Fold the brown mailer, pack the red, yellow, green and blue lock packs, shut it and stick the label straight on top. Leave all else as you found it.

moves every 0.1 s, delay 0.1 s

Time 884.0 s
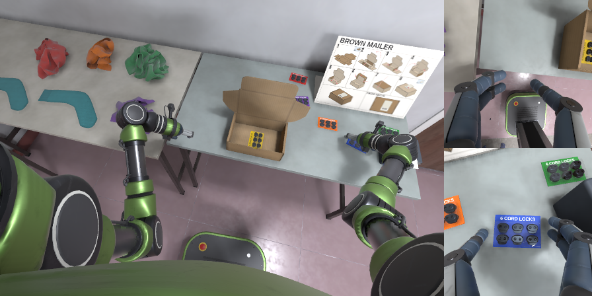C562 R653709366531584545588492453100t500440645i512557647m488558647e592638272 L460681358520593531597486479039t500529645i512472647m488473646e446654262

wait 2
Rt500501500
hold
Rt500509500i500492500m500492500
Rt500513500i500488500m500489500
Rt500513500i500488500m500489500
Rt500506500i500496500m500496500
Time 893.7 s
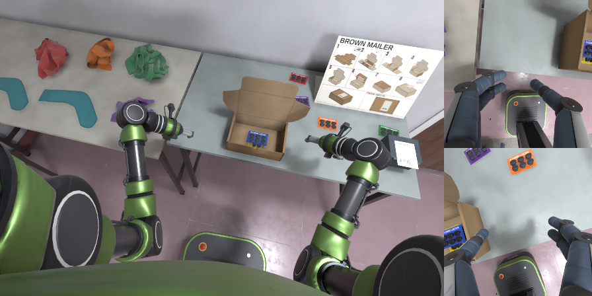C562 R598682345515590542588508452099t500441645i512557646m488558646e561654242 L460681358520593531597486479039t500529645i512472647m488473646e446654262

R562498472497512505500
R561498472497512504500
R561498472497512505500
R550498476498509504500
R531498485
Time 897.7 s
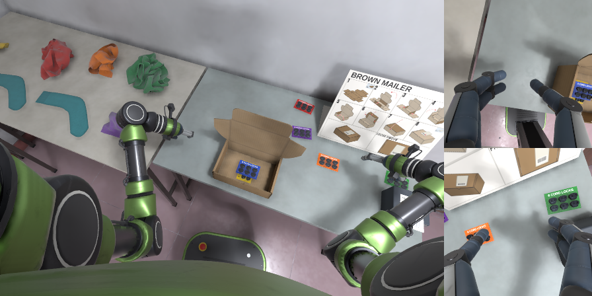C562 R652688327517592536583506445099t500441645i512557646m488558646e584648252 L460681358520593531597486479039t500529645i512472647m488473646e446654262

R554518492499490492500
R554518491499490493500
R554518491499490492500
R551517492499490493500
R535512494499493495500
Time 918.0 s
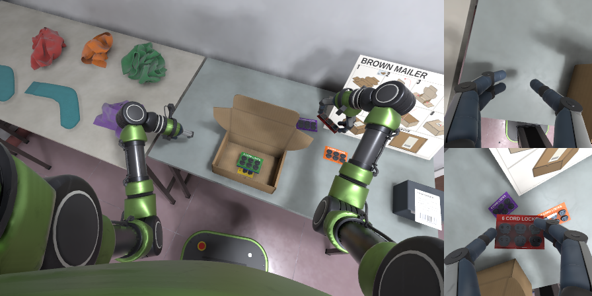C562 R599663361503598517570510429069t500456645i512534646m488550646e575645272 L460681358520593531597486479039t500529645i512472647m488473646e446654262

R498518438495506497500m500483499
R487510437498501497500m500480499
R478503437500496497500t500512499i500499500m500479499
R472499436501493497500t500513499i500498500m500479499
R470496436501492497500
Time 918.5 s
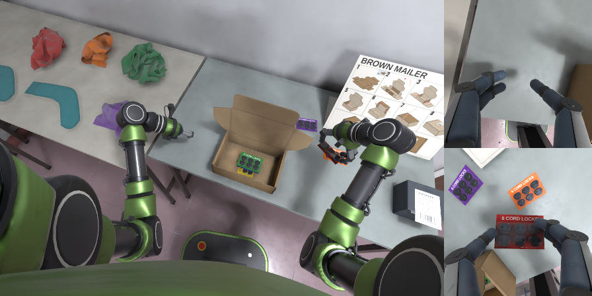C562 R596669335509599513567504426069t500455645i512535646m488550646e565653250 L460681358520593531597486479039t500529645i512472647m488473646e446654262

R466496443502492497500
R461495455503493497500t500512499m500482499
R452496473505495497500
R443495493506498498500t500511499i500501500m500483499
R437495508508500499500
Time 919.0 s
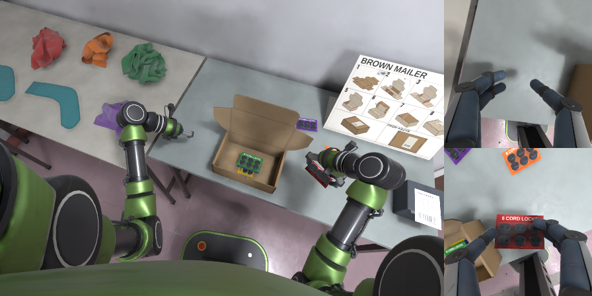C562 R580667316512597519574504433069t500456645i512533646m488550646e552654227 L460681358520593531597486479039t500529645i512472647m488473646e446654263

R434495515509500499500t500510499i500502500m500484500
R433495517510500499500
R433495517510500499500m500483500
R444495514509500500500m500479499
R465497508
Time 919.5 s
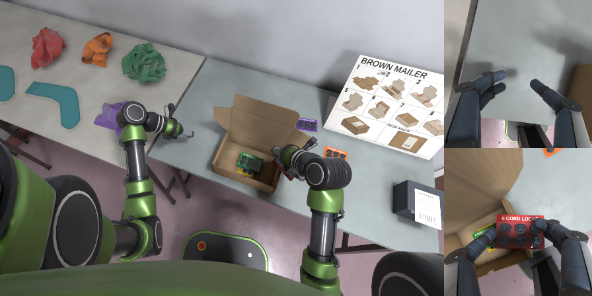C562 R552665322515594531574510433069t500456645i512535646m488550647e555652216 L460681358520593531597486479039t500529645i512472647m488473646e446654263

Rt500511499i500499500
hold
Rt500513499i500498500
Ri500499500
R500499500t500512499m500482499 L500499499
R500496500t500511499m500483499 L500496499
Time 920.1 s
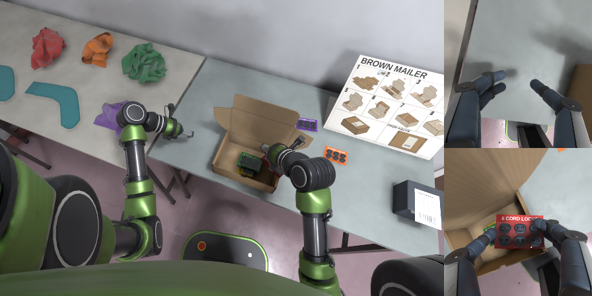C562 R546665324514593534574513434069t500456645i512534646m488550647e558652215 L460681358520593531597486479039t500529645i512472647m488473646e446654263

R500492500i500501500e500493501 L500492499e500492500
R500486499t500510500e500485500 L500485499e500485500
R500479499m500484500e500478499 L500479499e500478500
R500474498i500501500e500476501 L500474499e500475501
R500468499t500511499m500480499e499475504 L500468499e500474502
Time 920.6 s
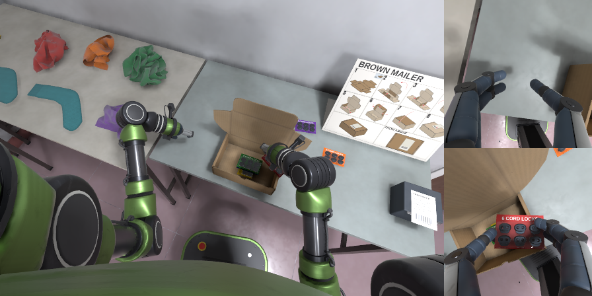C562 R546664324514593534574513434069t500455645i512535646m488550647e558653216 L460681358520593531597486479039t500529645i512472647m488473646e446655262

R500468499t500512499i500499500m500479499e499475504 L500468499e500474502
R500470499e500475503 L500470499e500474501
R500474499e500475500 L500475499e500474500
R500475499e500474500 L500475499e500474500
R500474499m500481499e500474500 L500474499e500474500
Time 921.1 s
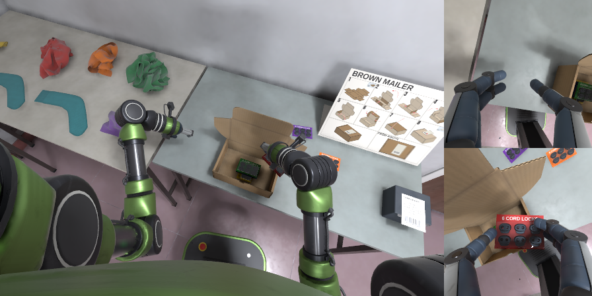C562 R546663324514593534574513434069t500456645i512534646m488550647e558653217 L460679358520593531597486479039t500529645i512472647m488473646e446655263

R500474499e500474500 L500474499e500474500
R500473499e500474501 L500473499e500474500
R500473499e500474501 L500473499e500474500
R500474499t500511499m500482499e500474500 L500474499e500474500
R500474499e500474500 L500474499e500474500
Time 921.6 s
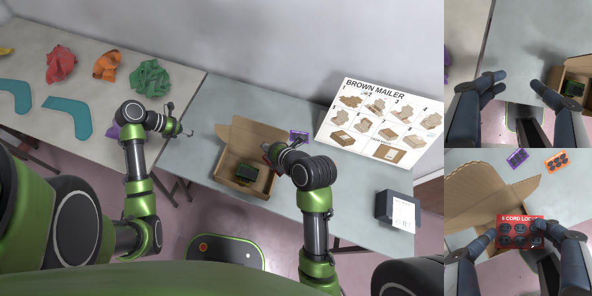C562 R546663324514593534574513434069t500456645i512534646m488550647e558653217 L460679358520593531597486479039t500529645i512472647m488473646e446655263

R500474499e500474500 L501474499e500474500
R500474499e500474500 L501474499e500474500
R501474499t500510499i500501500m500483499e500474500 L500473499e500474500
R501474499e500474500 L500473499e500474500
R500473499e500474500 L500473499e500474500
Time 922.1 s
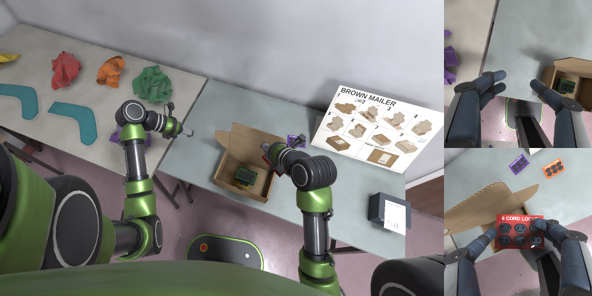C562 R546663324514593534574513434069t500456645i512534646m488550647e558653216 L460679358520593531597486479039t500529645i512472647m488473646e446655263

R500473499m500481499e500474500 L500473499e500474500
R500474499e500474500 L500474499e500474500
R500478499e500474498 L500478499e500474499
R500483498e500476497 L500483499e500477498
R500490498e500485497 L500490499e500485499
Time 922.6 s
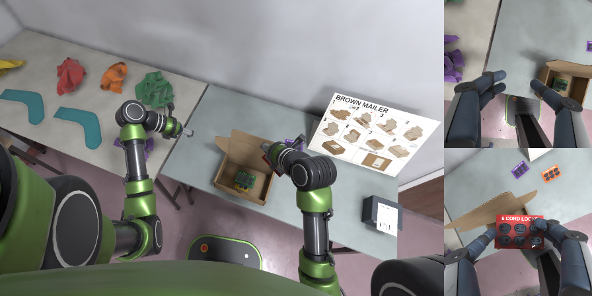C562 R546664324514593534574513434069t500455645i512535646m488550647e558653216 L460680358520593531597486479039t500529645i512472647m488473646e446655263

hold
L500498499
hold
hold
B500501498
B498506488
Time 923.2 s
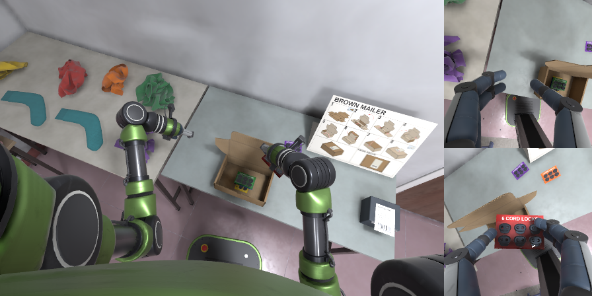C562 R546665324514593534574513434069t500455645i512535646m488550647e558652215 L460681358520593531597486479039t500529645i512472647m488473646e446654262

B495515471
B492524454
B491528446
B492527448
B493522458
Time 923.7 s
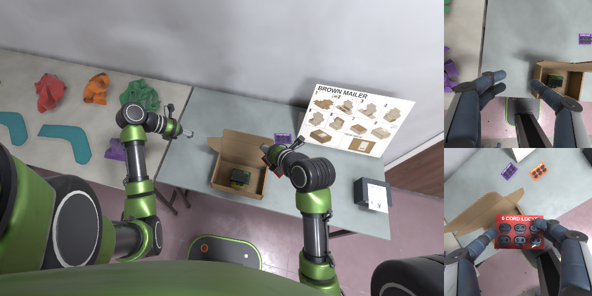C562 R545665324514593534574513434069t500455645i512535646m488550647e560652217 L460681358520593531597486479039t500529645i512472647m488473646e446654262

B496513475
hold
hold
hold
hold
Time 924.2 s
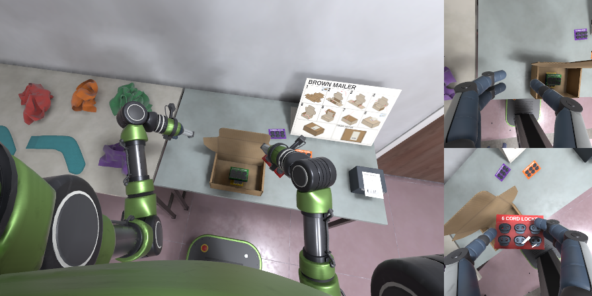C562 R546665324514593534574513434069t500455645i512535646m488550647e558652215 L460681358520593531597486479039t500529645i512472647m488473646e446654262

hold
hold
hold
hold
hold
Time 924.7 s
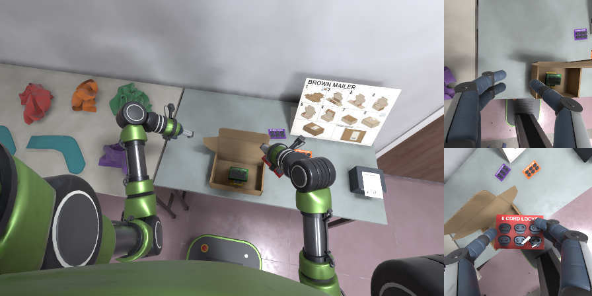C562 R546665324514593534574513434069t500455645i512535646m488550647e559652216 L460681358520593531597486479039t500529645i512472647m488473646e447654263

hold
hold
hold
R490518504501494497500
R482537510502488495500
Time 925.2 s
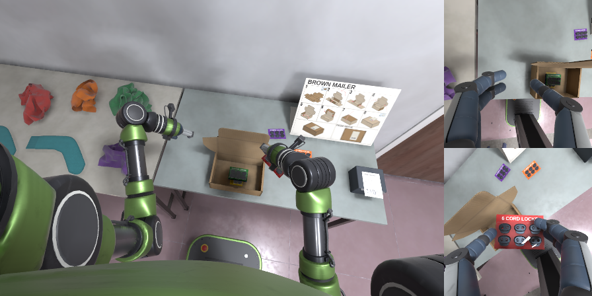C562 R546665324514593534574513434069t500455645i512535646m488550647e558652215 L460681358520593531597486479039t500529645i512472647m488473646e446654262

R475552514503483493500
R474555515504482493500
R473556515504482492500
R473556515504482493500
R473556515504482493500
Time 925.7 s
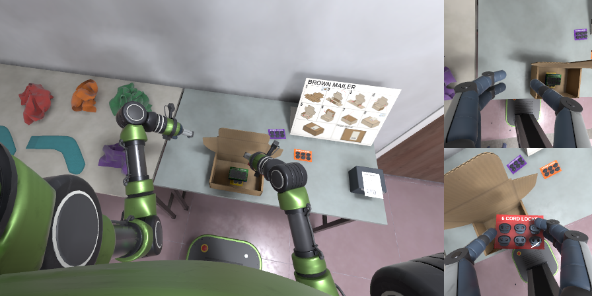C562 R535687331515590541589506454069t500455645i512535646m488550647e561652216 L460681358520593531597486479039t500529645i512472647m488473646e446654262

R474556516504481493500
R473555516504481492500
R473556516504481493500
R473555516504482493500
R475552515504483493500
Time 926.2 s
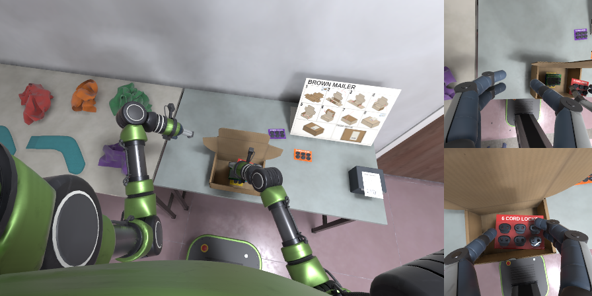C562 R524711338513586550598497480069t500455645i512535646m488550647e560653224 L460681358520593531597486479039t500529645i512472647m488473646e446654262

R483536510503488495500
R491518504
hold
hold
hold
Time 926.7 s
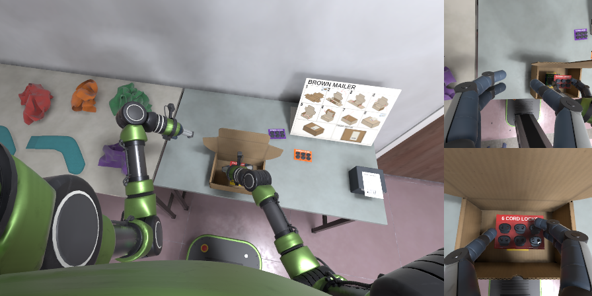C562 R518723341511583554599492493069t500455645i512535646m488550647e558654231 L460681358520593531597486479039t500529645i512472647m488473646e446654262

hold
R500521500
R500539500
R500541499
R500528499
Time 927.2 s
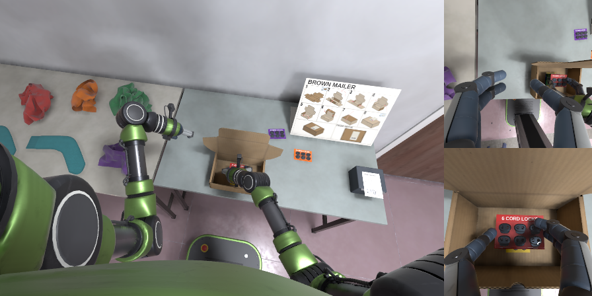C562 R518731342511584554599492493069t500455645i512535646m488550647e557654233 L460681358520593531597486479039t500529645i512472647m488473646e446654262

R500514498
hold
hold
hold
hold
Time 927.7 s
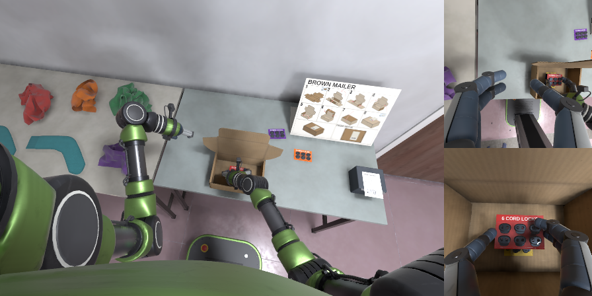C562 R518736341511583554599492493069t500455645i512535646m488550647e557654235 L460681358520593531597486479039t500529645i512472647m488473646e446654262

Rt500508500m500485500 L496519505496500501500t500504500i500495499m500495500
R500497500499500500500t500503500m500495500 L492539510492500502500t500513500i500487499m500487500
R500483500495503502500t500499500i500501500m500501500 L488554514489500502500t500520500i500479500m500479500
R500468500491507503500t500498500i500503500m500502500 L487557516489500502500t500525500i500475500m500475500
R501463498490509504500t500497500i500504500m500503500 L488556517489501502500t500526500i500473500m500475500
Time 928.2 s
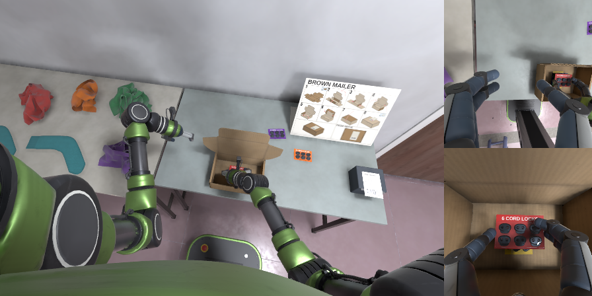C562 R518734342510585551599493491072t500454645i512535646m488552646e556654235 L457694362518596522597486480070t500544646i512457647m488457647e445653267

R501469497491508503500t500496500i500505500m500504500 L492553520489501503500t500521500i500477500m500478500
R501481497494505502500t500489500i500519500m500511500 L501545528488500503500t500514500m500485500
R500491499t500482500i500526500m500517500 L511536534487500503500
Rt500483500i500522500m500516500 L525524526489500502500t500503500
R500503500t500488500i500515500m500508500 L534515511493500502500
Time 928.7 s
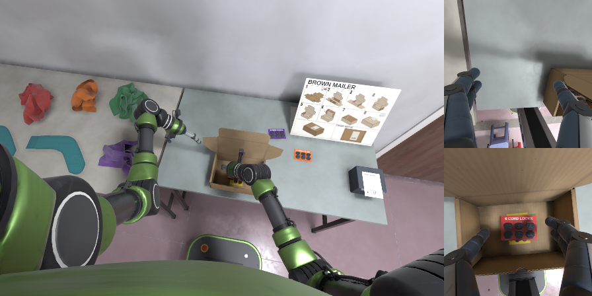C562 R518724341511590541598495483105t500439646i512557647m488567647e557654235 L457715373515599504597486482123t500570646i512430647m488430647e443648287

R500519499m500500499 L528507500
R501537498i500504500m500496500
R501548497 L505499497500500500500
R500548498
R500538500
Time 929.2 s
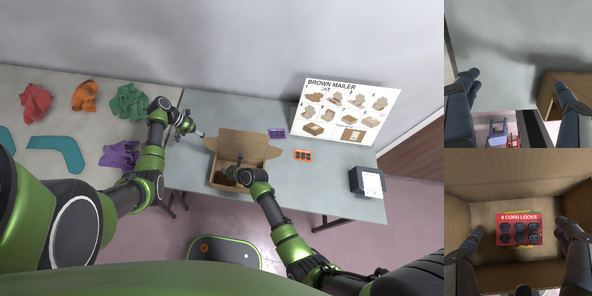C562 R518736341511590541598495483120t500431645i512568647m488568646e555654238 L465718374514599500598486483124t500571646i512430647m488430647e445645293

R500527499
R501518499
R501514498
R501511497
R501511497t500501500
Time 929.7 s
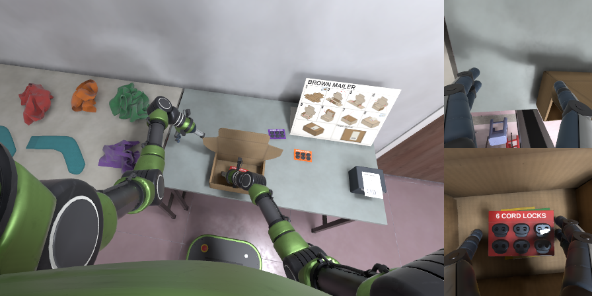C562 R517745342511590542599496483121t500430645i512568647m488569646e554654243 L465718374514599499598486483124t500571646i512430647m488430647e445645294

hold
R502511497
Rm500498501
hold
Rt500500501m500497502
hold
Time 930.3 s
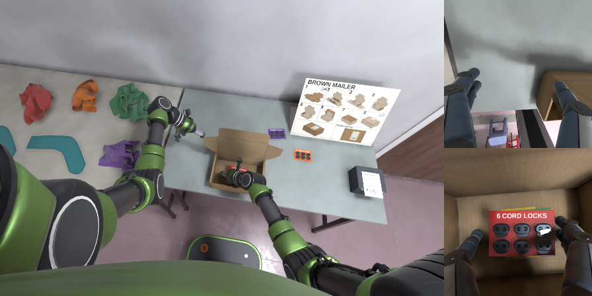C562 R517745342510590542599496483120t500431645i512568647m488569646e554654244 L465718375514599499598486483124t500571646i512430647m488430647e445645295

L501500501
Rm500497502
hold
Rm500496501
Rm500496501
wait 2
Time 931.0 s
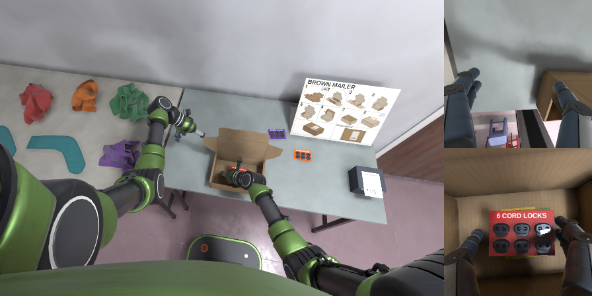C562 R517745342510590542599496483120t500431646i512568647m488569646e554654244 L465718375514599499598486483124t500571646i512430647m488430647e445645295

Rm500496502 L501501490503500499500
L501502479506500498500
Rm500495502 L499504470512500497500
L498504468517500496500
L499508468520500495500
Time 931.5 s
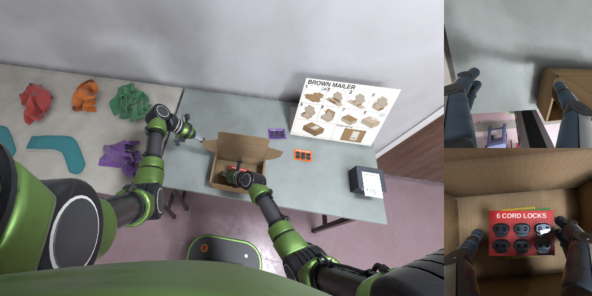C562 R517745342510590542599496483120t500431646i512568647m488569646e554654244 L465718368516598508597485481124t500571646i512430647m488430647e445649286

L502510469520500495500
L508509470518500496500
Rm500494502 L514506472516500497500
L522497478514499498500t500501499
L529490486511497500500
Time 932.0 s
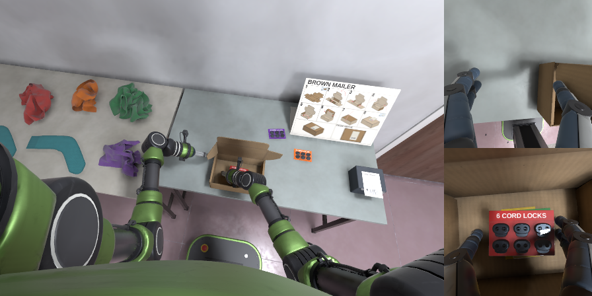C562 R518745342510590542599496483120t500431646i512568647m488569646e554654244 L468721357522591535596485478123t500569646i512430647m488430647e447654260

L534484496510495501500
Rt500501500 L537483504509494502500t500504499
L537484512508493502500t500505498
L535488517507492503500t500506498
Rt500501500m500493502 L530492522506491503500
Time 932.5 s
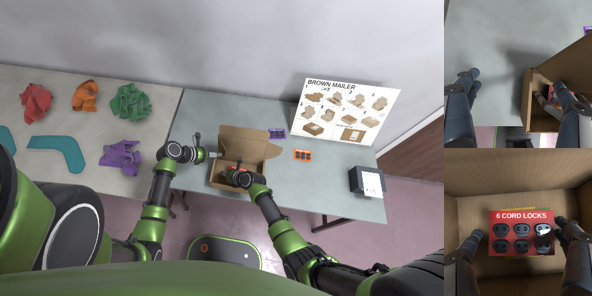C562 R518745342511590542599496483120t500431645i512568647m488569646e554654244 L482715357516586548598490485122t500569646i512430647m488430647e447654249

L525496524505492503500
L516499518t500503499
hold
L502500504501499500500
Rm500493502 L498501500
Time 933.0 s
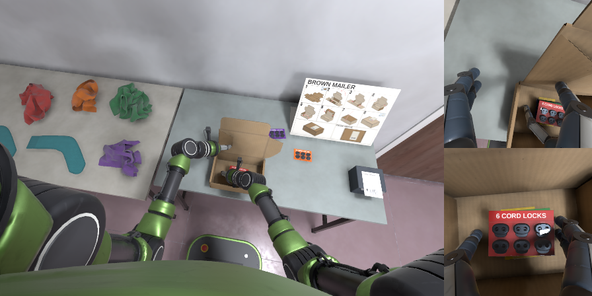C562 R518745342511590542598496483121t500430645i512568647m488569646e554654244 L490713364509584554600494493126t500573645i512430647m488430647e447654253

Rt500502501 L487502489498503498500t500501500
L475504478496507497500
L464508474493509496500t500498501
Rt500502502m500493502 L460509476492510496500
L460501478491508499500t500498501
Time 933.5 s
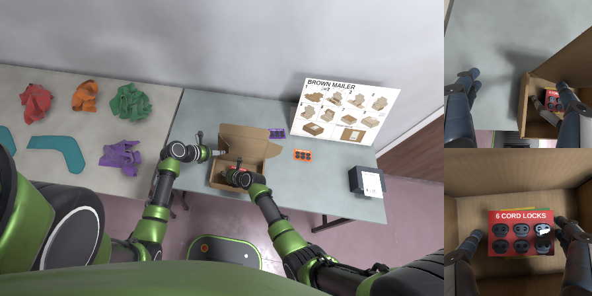C562 R517745342511590542598496483121t500430645i512568647m488568646e554654244 L481715357516586549598490485126t500573645i512430647m488430647e447654249

Rt500503502 L464491479492507503500t500498501
L475489485494504504500t500499500
Lt500499500
Rm500492503
hold
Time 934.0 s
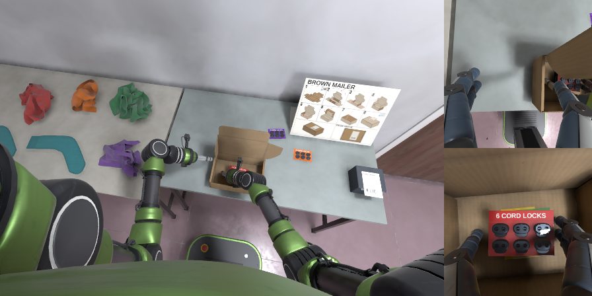C562 R517745342510590542599496483121t500430646i512568647m488568646e554654244 L470712350518590540597490479124t500571646i512430647m488430647e448654247

hold
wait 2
Rt500503500
L500501502
Rm500491502
hold
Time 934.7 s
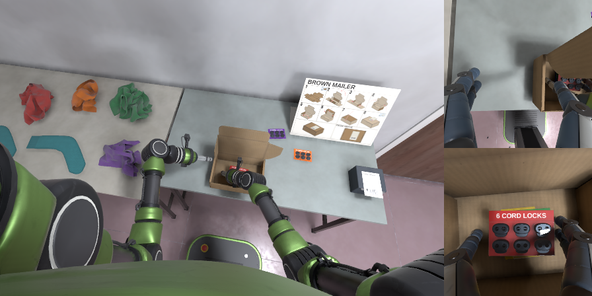C562 R518745342511590542598496483120t500431645i512568647m488569647e554654244 L470713350518590540597490479124t500571646i512430647m488430647e448654247

hold
R501488497t500501502i500502500m500493503 Lt500498500i500502500m500502500
R501465497499501500500 Lt500496501i500502501m500502501
R501443499 Lt500499500i500502500m500501500
R504435497499501500500t500498500m500504499 L503500496t500496501i500503501m500502501
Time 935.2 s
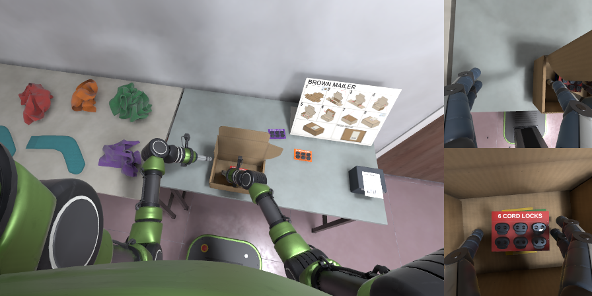C562 R518739341511590541598496483118t500431646i512570647m488563649e555654240 L470713350518590540597490479120t500568646i512431647m488431647e448654246

R517445489498500501500t500498499m500507498 L519499483500500501500t500501499i500500499m500500499
R533458480496500503500t500498499 L536500469500499502500t500496501i500501501m500502501
R547471473495500504500 L549500460501499503500t500502499i500499499m500500499
R555476470494500505500m500502499 L554500456501499503500
R557479469494499505500 L555500457501500503500m500499499
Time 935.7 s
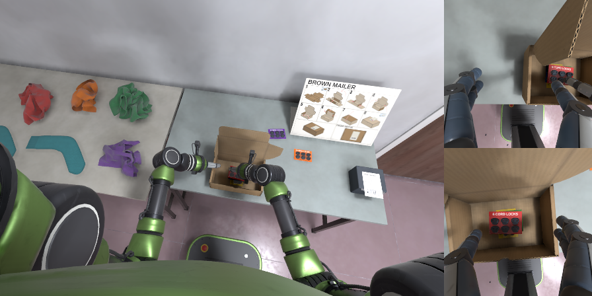C562 R529719335507593537599499483123t500429646i512570647m488569647e558654229 L482713341514591540598493480117t500567646i512433647m488433647e446653238

R557481470494499505500 L554501460501500503500
R557484477494499505500 L551506473501499503500
R558487488494500504500 L549511489501499503500
R559491504493500504500 L547518512501499503500
R559495519493500505500 L544525529500499504500
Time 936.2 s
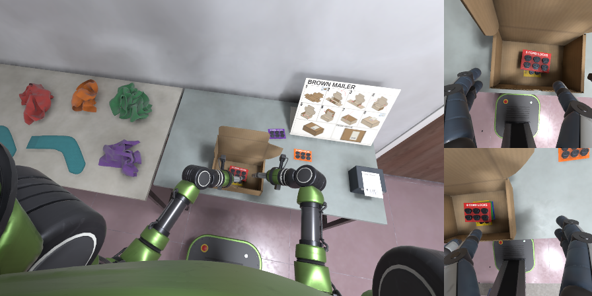C562 R553712326499596529599506484124t500429646i512570647m488570646e554653222 L504715329508591542598500481120t500569645i512432647m488432647e437652236

R560498529493499505500 L539533536500499504500
R560499534493499505500 L532540533
R559500536493499505500 L520550521501500502500
R554501537492500505500 L508556509
R539508542490500504500 L501551500
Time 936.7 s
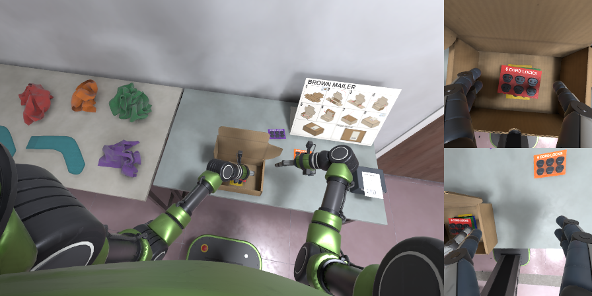C562 R578711338491598519598512485124t500429646i512570647m488570646e560654244 L517732341503591542598505482120t500569645i512432647m488432647e448654254

R521515547489500503500 L498540498
R494517540490500502500 L498528499
R475514528492500501500 L498520499
R474508513 L498512499
R484503505
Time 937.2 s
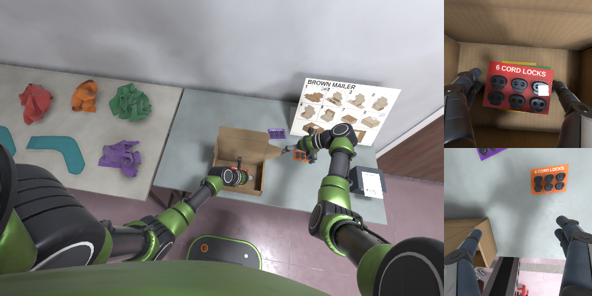C562 R581717354486599505597514483124t500429646i512570647m488570646e572646270 L518745342504590543598504482121t500570645i512432647m488431646e452654260

hold
R499500502500500500500 Lt500499501m500502501
hold
R500500501
R497501495501500500500 Lt500499501
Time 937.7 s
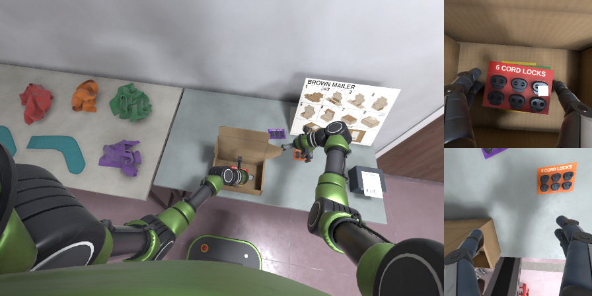C562 R579718355486599504597514483124t500429646i512570647m488570646e571646273 L518745343504590543598504482121t500569645i512432647m488431646e453654262

R493501486504500499500 Lm500503502
R491503477508500499500
R491504471514500498500
R491506469519499498500
R488509470521499498500
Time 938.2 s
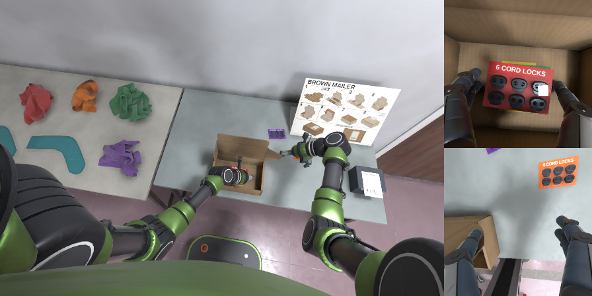C562 R576719348488598515598515484124t500429646i512570647m488570646e567650262 L518745343504590543598504482121t500569646i512432647m488431646e453654261

R484509473520499498500 Lm500504502
R479508476518500497500
R474501483515501497500
R469493492511503496500
R467486503509504496500t500498499
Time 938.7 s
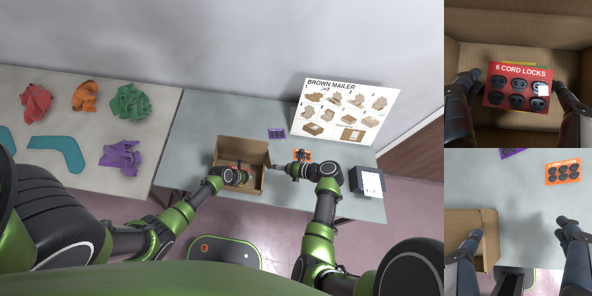C562 R568721339492591541598515487122t500431646i512570647m488570646e557654239 L518745343504590543598504482121t500569646i512432647m488431647e453654262

R466483512508505496500t500497499 Lm500505501
R468484520507506495500t500496498
R471487526507508495500t500495498 Lt500498501
R477491531506509495500t500495498
R483495533505509495500t500495498
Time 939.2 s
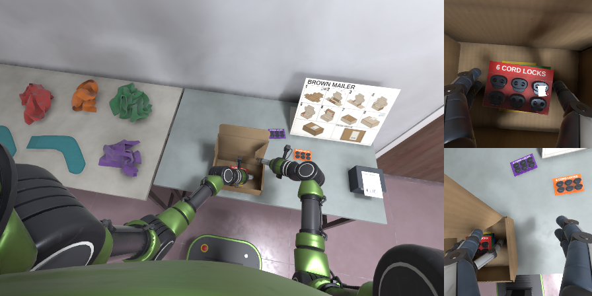C562 R556714346503586551597509479123t500430646i512570647m488570646e555654230 L518745343504590543598504482121t500570646i512432647m488431646e453654262

R489498528503506496500 Lm500505502
R494499517
Rt500499500
Lm500506502
R504501493499499501500
